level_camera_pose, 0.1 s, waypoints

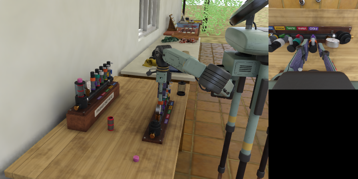R 155 499 1177, 1 100 1, -26 1 -96, 30. Base. Camera 1459, 1 36 93, 100 -2 0
R539625544501600501474501404030 B500500500

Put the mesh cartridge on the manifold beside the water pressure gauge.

R539624544501600500473501404030
